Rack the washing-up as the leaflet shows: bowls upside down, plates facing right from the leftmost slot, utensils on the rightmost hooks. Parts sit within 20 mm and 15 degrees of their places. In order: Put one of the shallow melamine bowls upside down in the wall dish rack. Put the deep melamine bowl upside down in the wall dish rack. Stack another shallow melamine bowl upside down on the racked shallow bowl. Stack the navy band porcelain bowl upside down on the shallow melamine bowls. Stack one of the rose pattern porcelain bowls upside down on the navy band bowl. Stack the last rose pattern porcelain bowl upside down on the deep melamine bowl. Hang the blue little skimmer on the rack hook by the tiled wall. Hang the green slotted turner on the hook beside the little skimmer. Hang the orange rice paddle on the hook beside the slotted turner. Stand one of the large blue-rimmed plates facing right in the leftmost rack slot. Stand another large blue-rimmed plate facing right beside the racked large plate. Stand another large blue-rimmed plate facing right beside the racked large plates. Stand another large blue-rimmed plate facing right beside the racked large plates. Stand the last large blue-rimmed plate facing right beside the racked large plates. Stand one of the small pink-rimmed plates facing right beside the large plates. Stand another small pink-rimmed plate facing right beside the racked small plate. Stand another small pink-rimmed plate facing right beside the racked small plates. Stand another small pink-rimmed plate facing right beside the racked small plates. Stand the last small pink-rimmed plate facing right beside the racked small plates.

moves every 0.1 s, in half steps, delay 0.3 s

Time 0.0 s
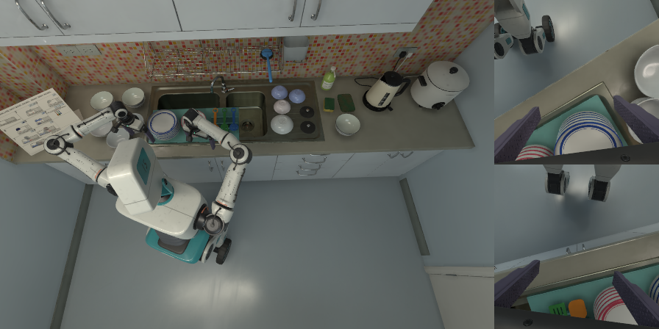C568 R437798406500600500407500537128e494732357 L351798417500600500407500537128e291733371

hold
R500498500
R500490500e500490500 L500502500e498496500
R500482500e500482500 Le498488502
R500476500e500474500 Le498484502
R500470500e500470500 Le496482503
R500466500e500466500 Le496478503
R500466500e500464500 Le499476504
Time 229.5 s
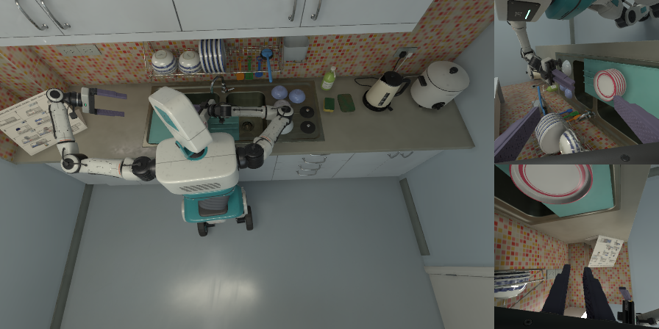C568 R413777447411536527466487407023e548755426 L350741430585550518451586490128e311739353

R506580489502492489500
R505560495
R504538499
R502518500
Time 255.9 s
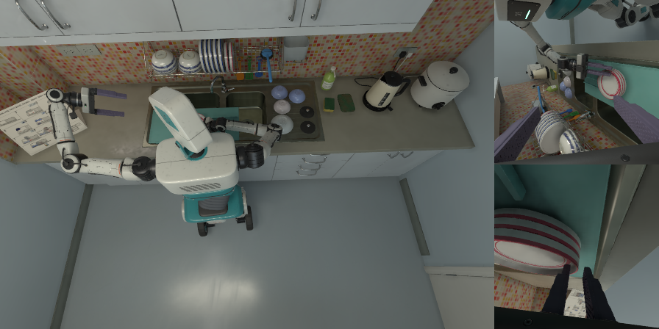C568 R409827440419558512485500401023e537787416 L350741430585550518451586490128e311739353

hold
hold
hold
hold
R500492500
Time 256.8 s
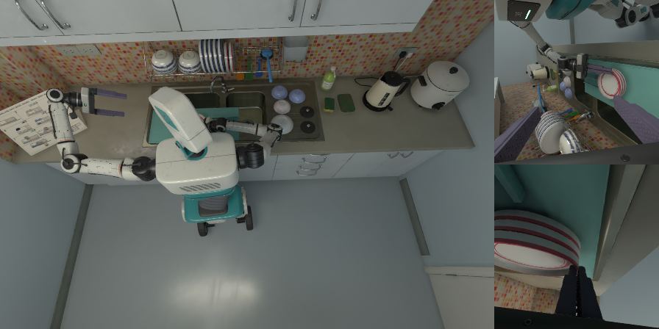C568 R409826440419558512485499401003e537787416 L350741430585550518451586490128e311739353

R526414524497514521500
R536406530495518527500
R541400538493522532500
R543398539494522534500
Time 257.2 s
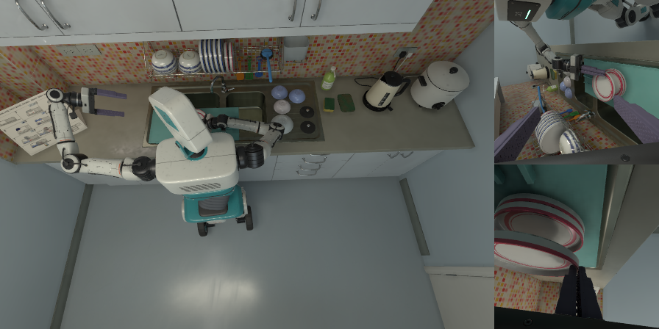C568 R411815442417554515481497402003e541785416 L350741430585550518451587490128e311739353

R545398539492522534500
R548398541492524534500
R550400540494524534500
R551404540490522534500
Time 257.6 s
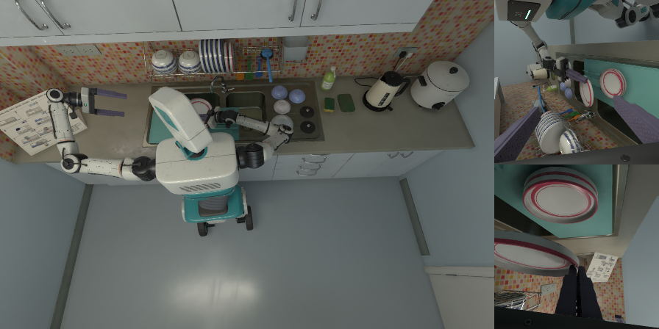C568 R420793450410535526468487406003e552782410 L350741430585550518451587490128e311739353

R555412539486522535500
R563420536482520536500
R571428536477520534500
R573434534474518535500
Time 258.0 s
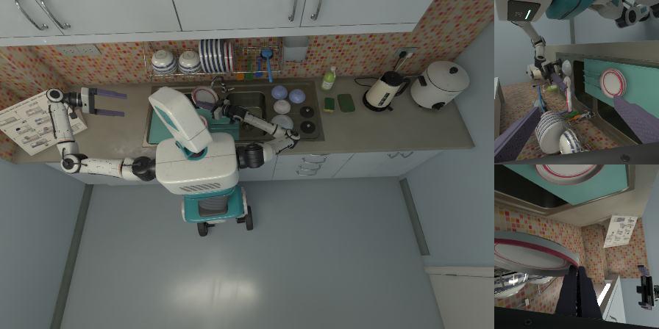C568 R431771459410514541457469415003e559782403 L350741430585550518451587490128e311739353

R575438534472516535500
R577440535472516535500
R577440535472518535500
R577440535472518535500
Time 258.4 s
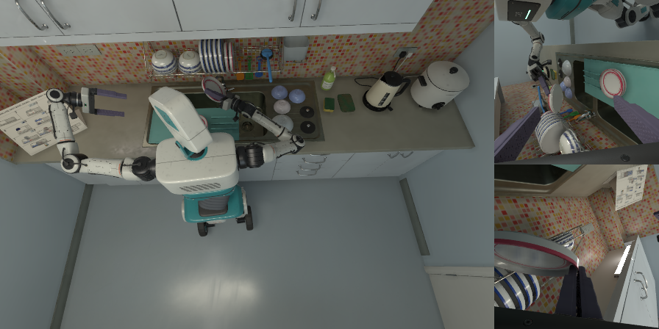C568 R447754467415500553457443430003e564782395 L350741430585550518451587490128e311739353

R577440533472518535500
R577442535472518535500
R577444535471516533500
R570448531475514531500
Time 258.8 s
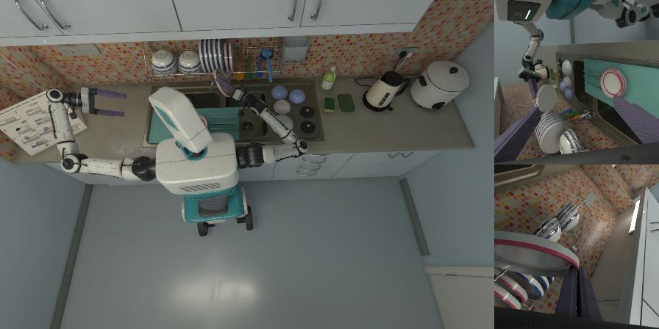C568 R464741474424491564468419451003e567783390 L350741430585550518451587490128e311739353

R561454526478514528500
R544468521485512521500
R526480512492506512500
R513490506495502507500
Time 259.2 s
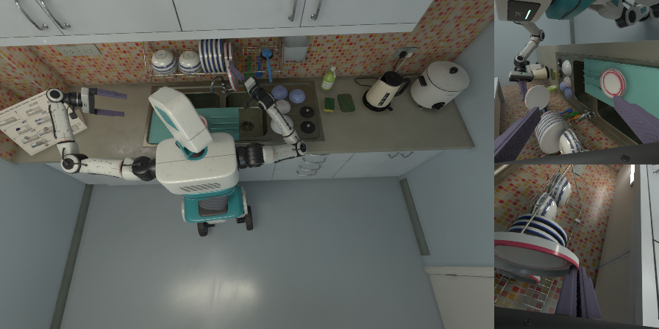C568 R481729481434489575486405474003e566784390 L350741430585550518451586490128e311739353

R504496501498502502500
hold
hold
R497496521496500503500
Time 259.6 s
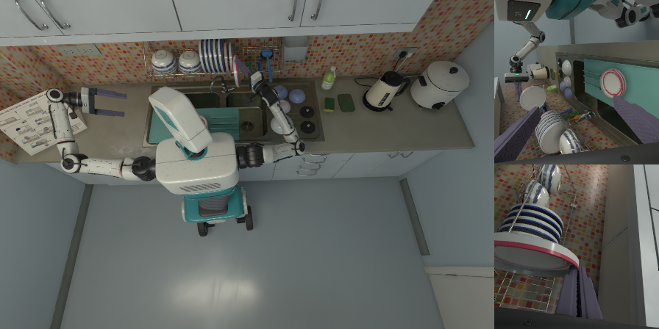C568 R488724485440489579495402483003e564785392 L350741430585550518451586490128e311739353

R498490545493500505500
R500486569489498506500
R500486583485500509500
R501488587483500509500
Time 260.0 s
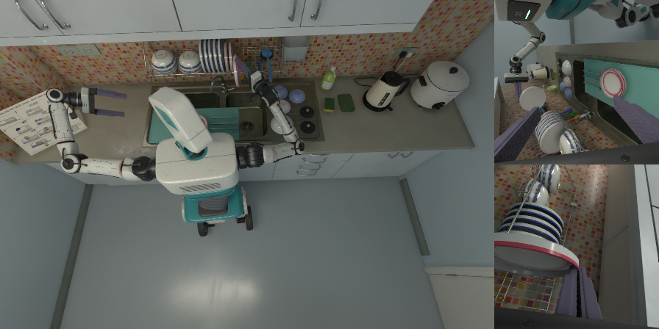C568 R488723486441489580496401484003e563784394 L350741430585550518451586490128e311739353

R499494587485500507500
R496502586486502502500
R494510584488502500500
R495518576486502500500
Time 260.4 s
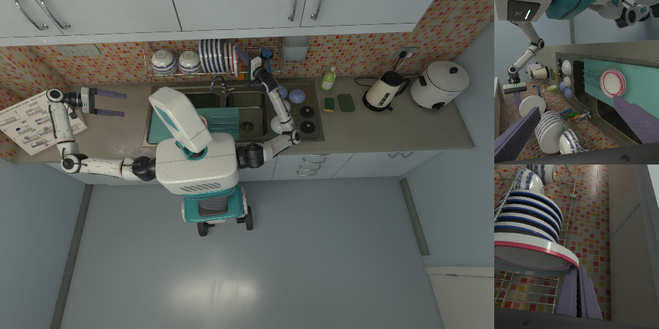C568 R488720504440495580502400495003e558779407 L350741430585550518451586490128e311739353

R498526569482502501500
R500532561480502499500
R499536555478502500500
R501540551476502500500
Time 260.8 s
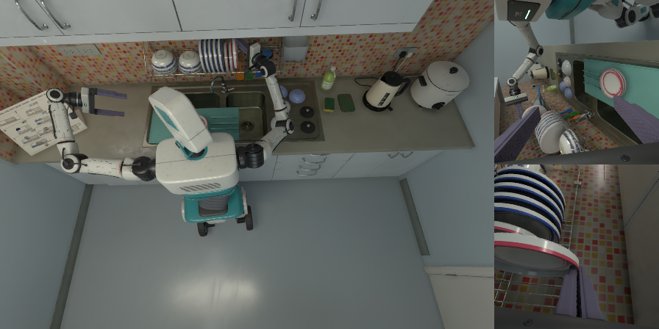C568 R487722520440501580503400504003e549773418 L350741430585550518451586490128e311739353

R502540544476500500500
R502540534478502500500
R502540524478502502500
R503540516480502501500
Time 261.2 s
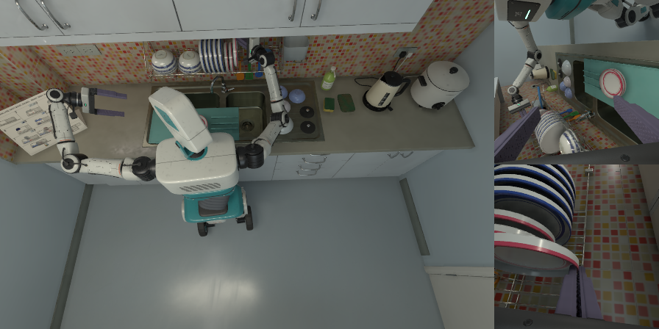C568 R486730535441517579503403523003e543766425 L350741430585550518451586490128e311739353

R502534512484502501500
R501528506490502502500
R500520502
R500516500
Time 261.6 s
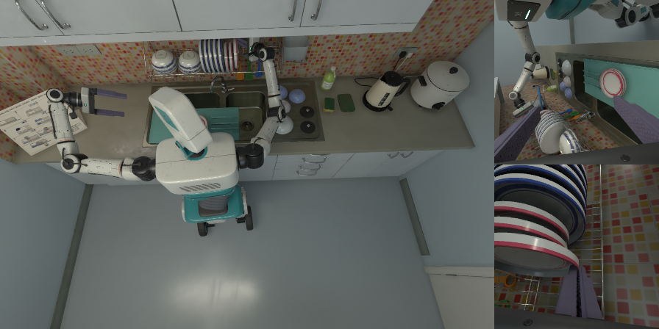C568 R486739541441529575504408539003e538762429 L350741430585550518451586490128e311739353

R498514498
R496510499
R496510501
R494510501498500498500
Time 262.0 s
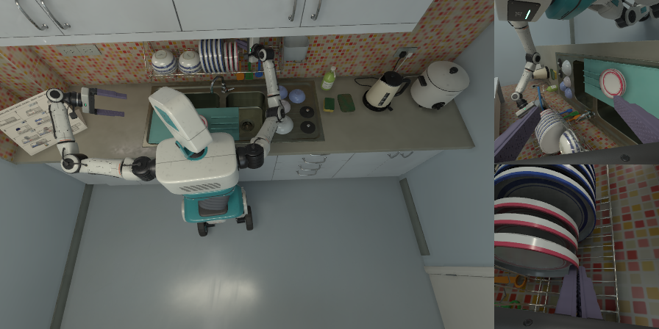C568 R487745542442532575505410543003e538763429 L350741430585550518451586490128e311739353

R494510501
R494510501498500498500
R494510501
hold
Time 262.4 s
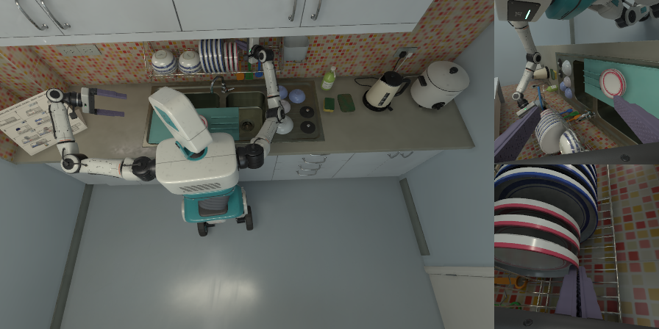C568 R486745542442532575505409542003e538763429 L350741430585550518451586490128e311739353

hold
R498506500
R500502500500500500517e508496499
hold
hold
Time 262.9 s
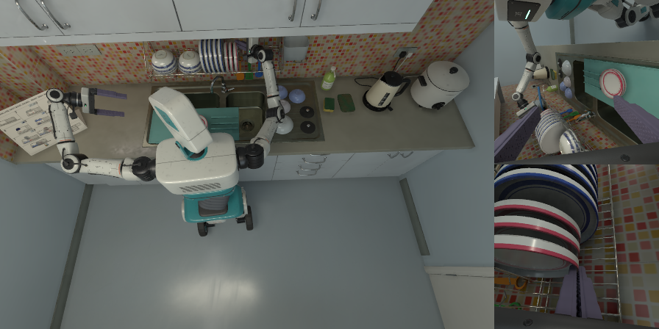C568 R486745542442532575504409542003e537763429 L350741430585550518451586490128e311739353

hold
hold
hold
R502498500
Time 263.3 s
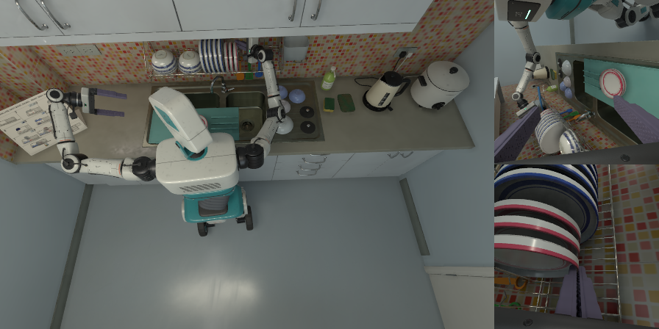C568 R486745542442532575504409542003e538763429 L350741430585550518451586490128e311740353

R508498499
R517498495
R527492481504500499500
R531482466512500498500
R524464439524498498500
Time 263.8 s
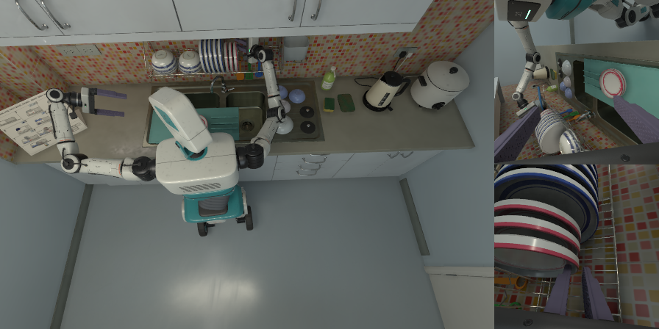C568 R486745542442532575504409542020e539763429 L350741430585550518451586490128e311740353

R511448413536496496500
R500440396542496495500
R492442392545494492500
R472468397544490484500
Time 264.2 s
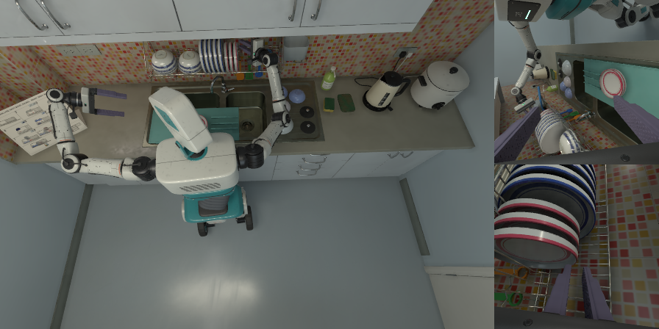C568 R492741534442525578503406533020e547768422 L350741430585550518451587490128e311740353

R447498406540484475500
R423528416539480465500
R406552423539476457500
R398566426537474453500
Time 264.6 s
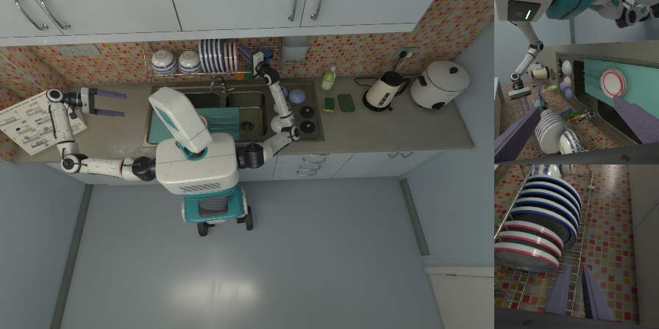C568 R490730510440504580494400500020e558777407 L350741430585550518451587490128e311740353

R400568424537476453500
R400566424537476455500
R400568424535474453500
R402568426535476453500
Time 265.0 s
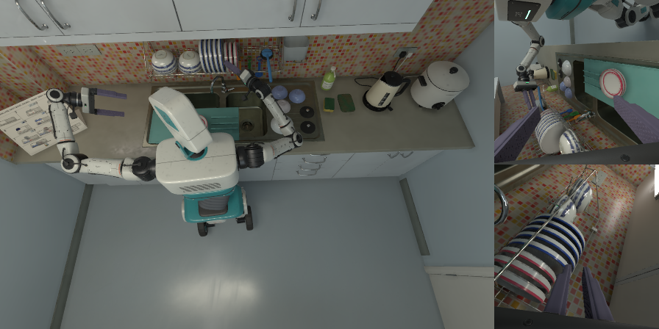C568 R471740493428502569467411469020e561781401 L350741430585550518451586490128e311740353

R404570425535476453503
R408576426533472456500
R416584427527468457500
R425596428521462458500
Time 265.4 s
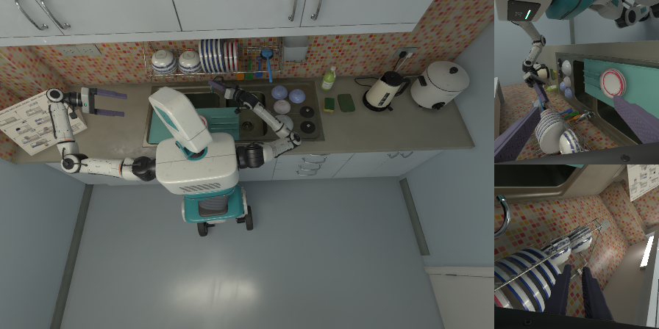C568 R449755476419512558448440439020e558784402 L350741430585550518451586490128e311740353

R431604429518458460500
R435610430516458461500
R439612431514458461500
R449608438512462463500
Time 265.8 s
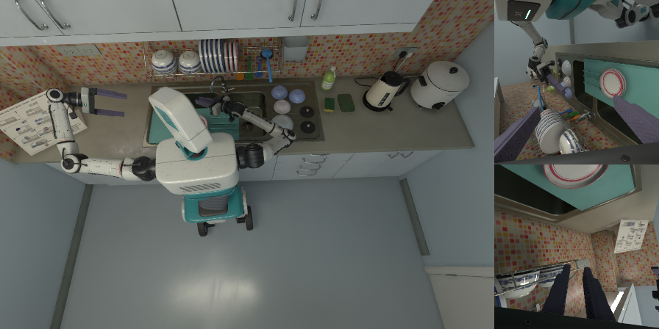C568 R429774459414529541451474417023e553784408 L350741430585550518451586490128e311740353

R461604448511468470500
R478596467507480481500
R495584485503490491500
R503562493
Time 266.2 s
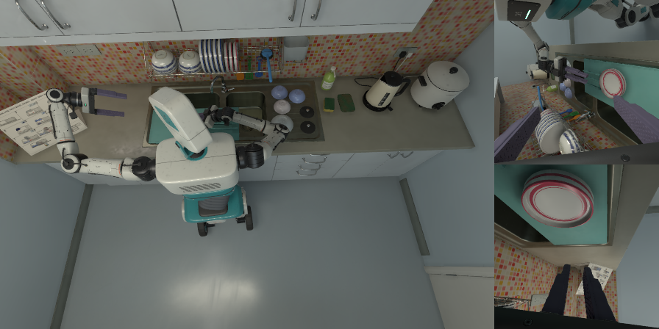C568 R416799444416550519475495403023e543784415 L350741430585550518451586490128e311740353

R506540499500500498500
R504520499
hold
hold
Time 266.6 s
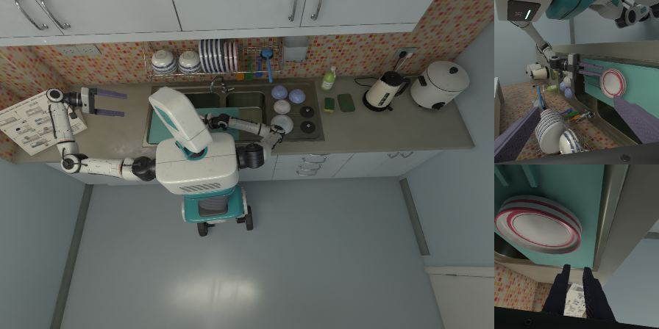C568 R413817440419557512485500401023e540788413 L350741430585550518451586490128e311740353

hold
R496506503
R490516504
R484528503
R482536503
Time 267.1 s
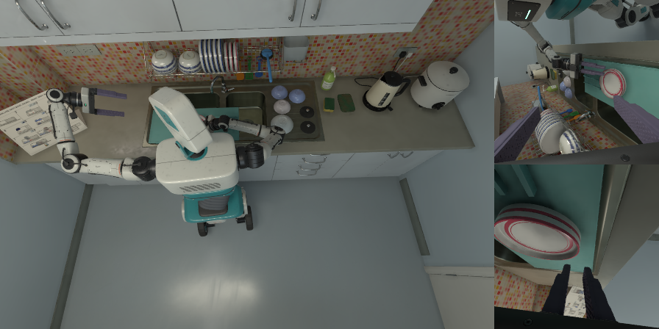C568 R414819439419558512485500401023e541789413 L350741430585550518451586490128e311740353

R484536503
R490532502
R494522501
R498512500
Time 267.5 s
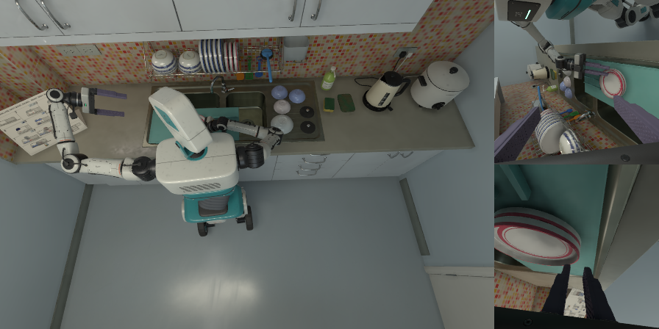C568 R411825440419558512485500401023e538791412 L350741430585550518451586490128e311740353

hold
hold
R502500500500500500477
hold
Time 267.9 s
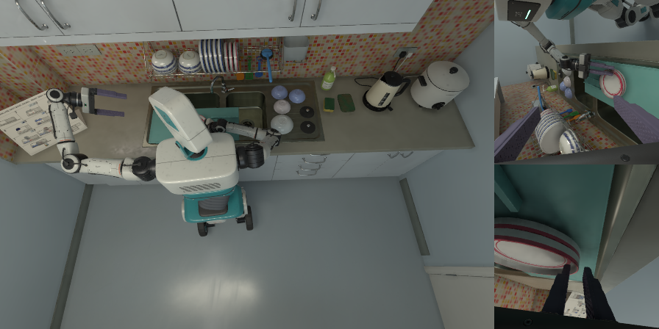C568 R409830441419558512485500401023e536793411 L350741430585550518451586490128e311740353

R500500500
hold
hold
hold
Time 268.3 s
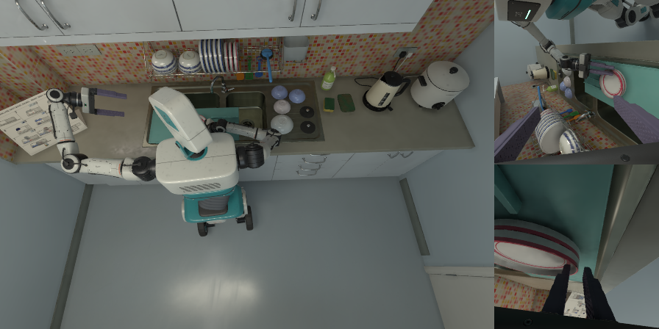C568 R409830440419558512485500401022e536793411 L350741430585550518451586490128e311740353

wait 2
R500492500
R500480502
R503462504501502504500e510484509
R509444507499504508500e517482507
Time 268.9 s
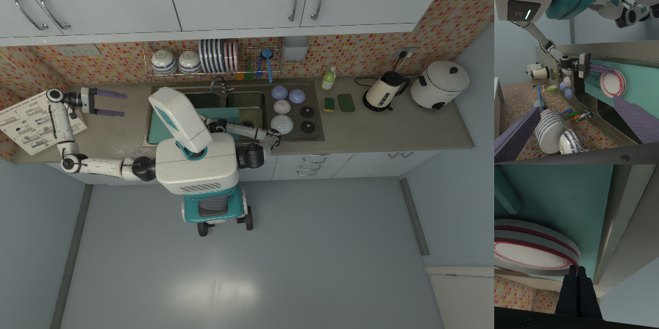C568 R409830440419558512485500401003e536793411 L350741430585550518451586490128e311740353

R519424515498508513500
R528412524495514519500
R538404530495518527500
R545400535493520532500
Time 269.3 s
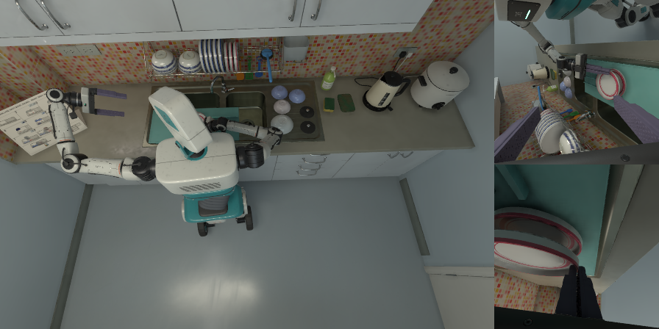C568 R410823441418555513483499401003e538791413 L350741430585550518451586490128e311739353

R547396539493522532500
R547396539493522532500
R549396538494522534500
R551398538494522534500
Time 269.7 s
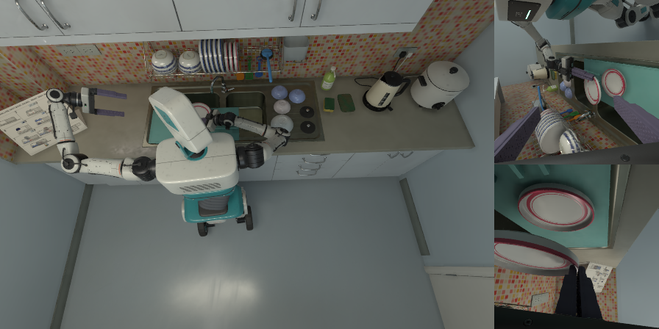C568 R419802448411540522471490405003e548787409 L350741430585550518451587490128e311740353

R553402538491522532500
R557406537487522533500
R565416536483520533500
R573424536477518534500
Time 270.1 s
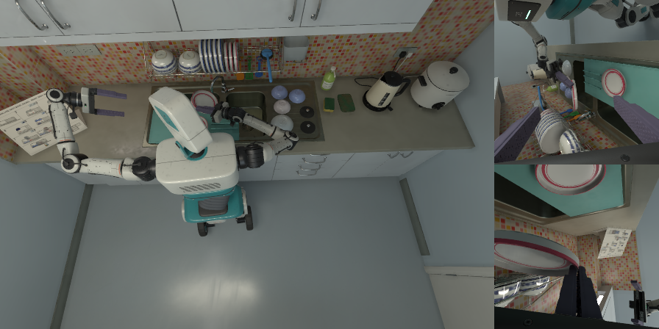C568 R430779456409520536460476412003e557785402 L350741430585550518451587490128e311740353

R579430535474518535500
R581434537472518535500
R583436536472518537500
R585438536472518537500
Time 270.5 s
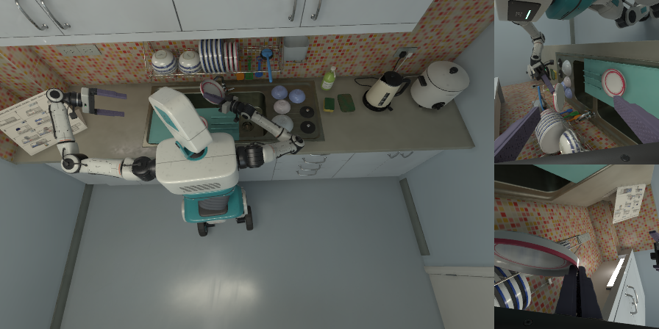C568 R444760464413504549456453424003e564783395 L350741430585550518451587490128e311740353

R585440536470518536500
R585440536470518536500
R585440536472518535500
R585442536472518535500
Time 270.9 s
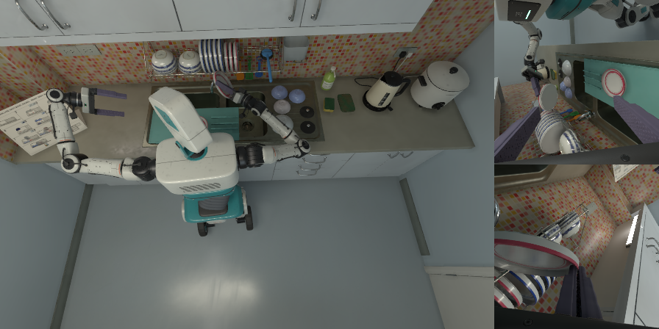C568 R463745472420493560464426443003e570780387 L350741430585550518451587490128e311740353

R581446535473516533500
R570452529477514530500
R550466522483510521500
R531478513490508514500
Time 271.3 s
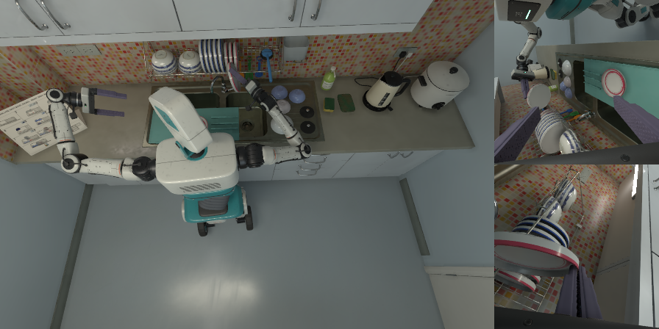C568 R482732480432489572480408467003e570781385 L350741430585550518451587490128e311740353

R513490506
hold
hold
R500496522496500503500
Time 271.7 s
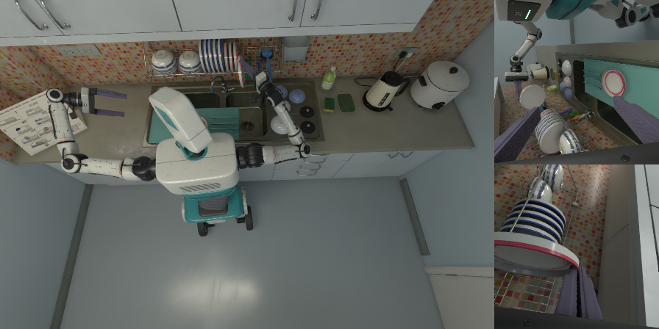C568 R494724485440489579495402482003e570781386 L350741430585550518451586490128e311740353

R500490547491500506500
R499486567487500506500
R502484581485500507500
R501486587485500509500
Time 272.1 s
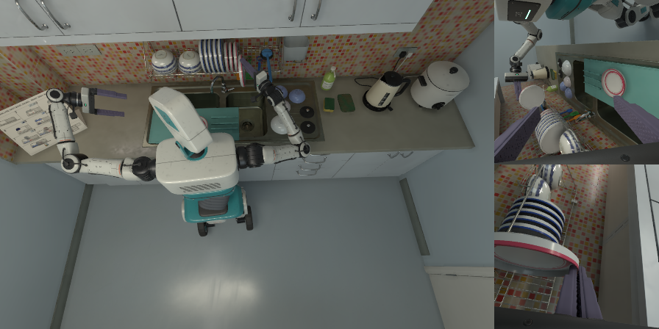C568 R494724487440489580496401483003e569780388 L350741430585550518451586490128e311740353

R499494587485500507500
R496504586486502502500
R494510584488502500500
R495518578486502500500
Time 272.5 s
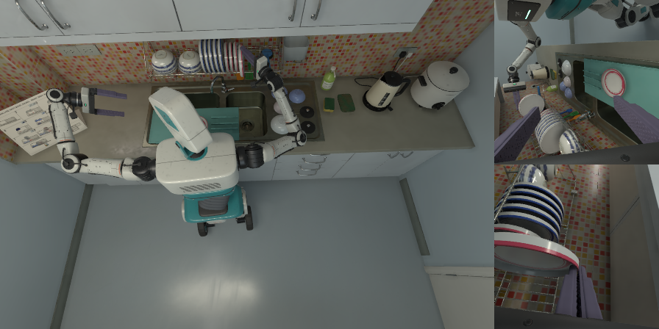C568 R494720504440495580502400495003e564775403 L350741430585550518451586490128e311740353

R498526569482500501500
R498532561480502499500
R499536555478502500500
R500538549476502500500
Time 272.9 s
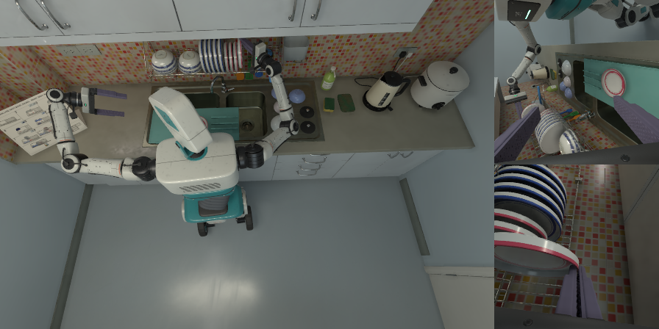C568 R493722522441503580503400506003e554770416 L350741430585550518451586490128e311740353

R501540542476502500500
R502542534478502500500
R502542524478502502500
R503538516480502501500
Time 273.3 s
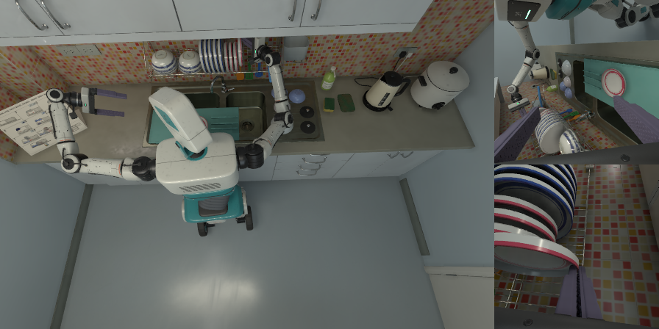C568 R493730535441517579503403523003e547764424 L350741430585550518451586490128e311740353

R502534512484502501500
R501526508490500502500
R498522502
R498518500
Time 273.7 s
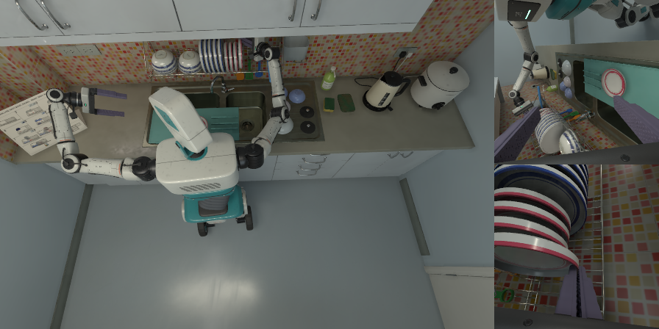C568 R493740541441530575503408539003e542760427 L350741430585550518451586490128e311740353

R500514500
R498510498
R496510501
R494510501498500498500
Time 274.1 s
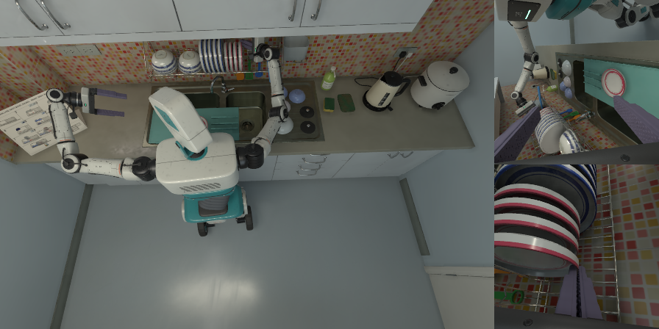C568 R493745542441533574504410543003e541761428 L350741430585550518451586490128e311740353

R492510501497500496500
hold
R494510499
hold
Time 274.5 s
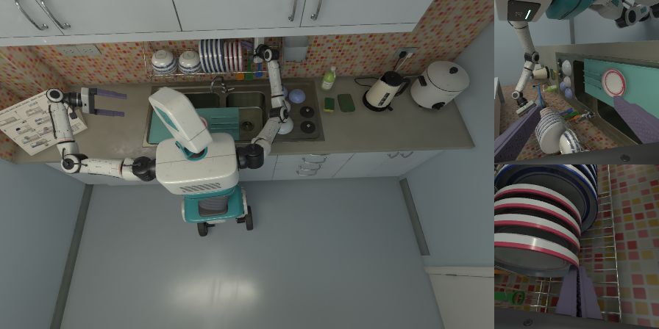C568 R493745542441532574504410542003e541761428 L350741430585550518451586490128e311740353

hold
hold
R498506500
R500502500500500500517
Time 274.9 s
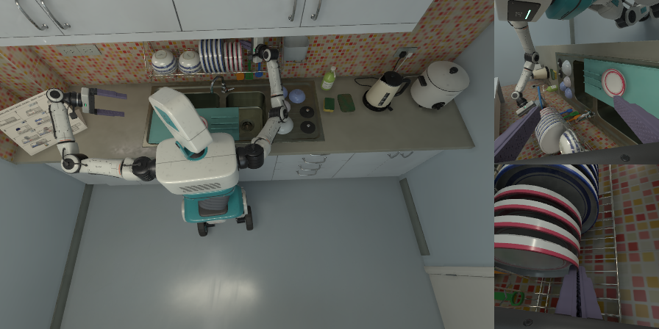C568 R492745542442533574503409542002e541761428 L350741430585550518451586490128e311740353

hold
hold
hold
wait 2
R502498500
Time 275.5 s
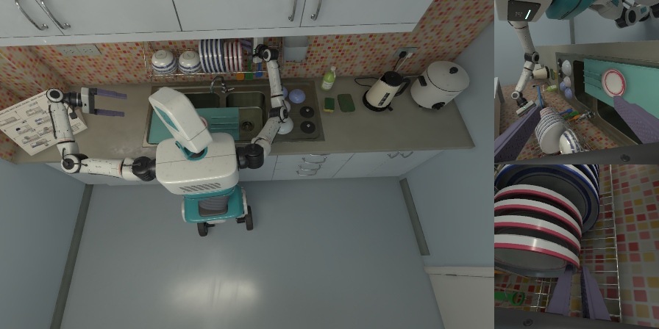C568 R492745542442533574503409542020e541761428 L350741430585550518451586490128e311740353

R508498499
R515498495
R526494483504500499500
R531484470510500498500
R525468447522498498500e553528456
